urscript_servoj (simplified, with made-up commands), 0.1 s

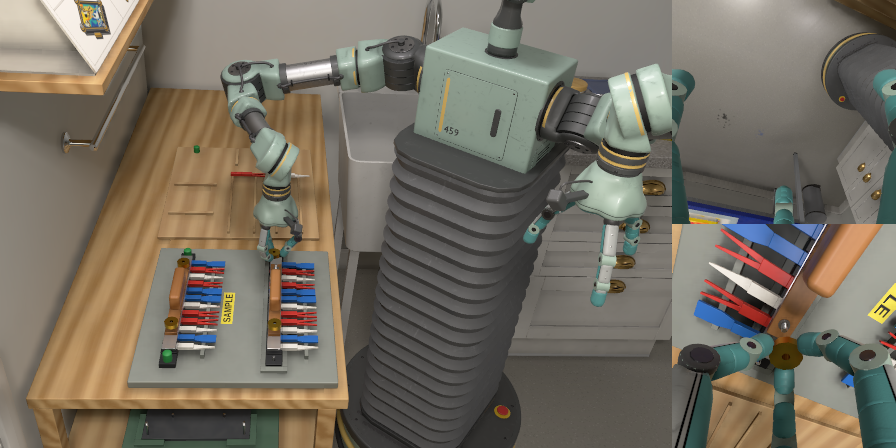R joints 71 56 -87 118 -137 100 -97, 415 -274 896, 0 0 -100, 62 -78 0, 22, tips 0 -18 146, 18 10 146, -16 10 147. L joints 131 46 -114 75 -112 131 -111, 511 367 1260, 0 0 -100, 0 -100 0, 142, tips 0 82 147, 71 -41 147, -71 -41 147. Torso joints 422. Base. Camera 1352 494 1818, -69 -45 -57, -59 81 7
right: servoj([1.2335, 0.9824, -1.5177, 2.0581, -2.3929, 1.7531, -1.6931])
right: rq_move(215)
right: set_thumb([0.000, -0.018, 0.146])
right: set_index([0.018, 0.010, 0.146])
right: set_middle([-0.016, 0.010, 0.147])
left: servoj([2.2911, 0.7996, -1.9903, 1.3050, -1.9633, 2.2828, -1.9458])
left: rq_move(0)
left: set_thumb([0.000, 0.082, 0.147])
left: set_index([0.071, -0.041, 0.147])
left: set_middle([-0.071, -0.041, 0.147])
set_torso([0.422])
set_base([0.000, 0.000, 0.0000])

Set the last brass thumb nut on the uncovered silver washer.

right: servoj([1.2223, 0.9498, -1.5302, 2.0430, -2.4139, 1.7548, -1.6729])
right: rq_move(242)
right: set_thumb([0.000, -0.014, 0.144])
right: set_index([0.013, 0.007, 0.144])
right: set_middle([-0.010, 0.005, 0.144])
